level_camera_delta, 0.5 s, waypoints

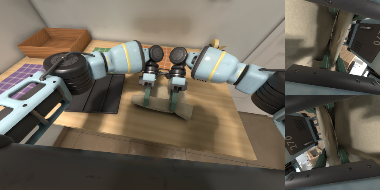R 126 387 208, -14 62 -77, 10 79 61, 34. L 17 388 229, -13 62 -78, -11 -79 -61, 18. Base. Head 5 55. Camera 428, 0 82 57, 100 0 0

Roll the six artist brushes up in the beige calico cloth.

R499497497488500502497 L500498497488500503497
